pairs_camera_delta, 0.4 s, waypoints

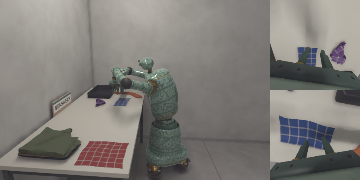R -140 29 2131, -4 97 24, -28 -24 93, 45. L -189 28 1901, -7 96 27, -96 -14 23, 38. Base. Camera 1436, 0 -97 -25

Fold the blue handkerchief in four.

R: position x=+9 y=+84 z=-21 rotation rx=-0.8 ry=+21.4 rz=+11.3 | L: position x=+0 y=+0 z=+0 | base forward=+0 left=+0 turn_left=+0.0
